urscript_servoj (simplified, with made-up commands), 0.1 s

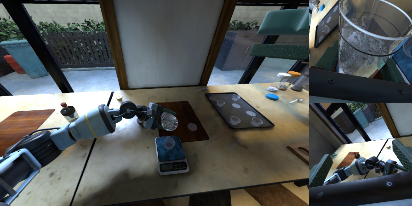R joints 94 44 -11 137 -98 66 47, 424 -135 471, 56 83 -7, 76 -54 -36, 110. L joints 90 31 -66 96 -84 39 -91, 562 -27 118, 18 -89 -41, -63 22 -75, 66. Torso joints 335. Base. Head 7 39. Camera 223 10 497, 77 9 -63, 12 -99 0
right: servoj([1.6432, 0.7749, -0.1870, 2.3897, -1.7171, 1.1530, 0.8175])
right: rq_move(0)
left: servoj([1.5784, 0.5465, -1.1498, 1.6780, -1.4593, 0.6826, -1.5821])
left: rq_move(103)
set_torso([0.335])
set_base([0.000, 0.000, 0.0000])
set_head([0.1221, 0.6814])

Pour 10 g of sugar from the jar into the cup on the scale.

right: servoj([1.6432, 0.7751, -0.1866, 2.3906, -1.7173, 1.1532, 0.8183])
left: servoj([1.5459, 0.5575, -1.1590, 1.7051, -1.5489, 0.6063, -1.6612])
left: rq_move(128)
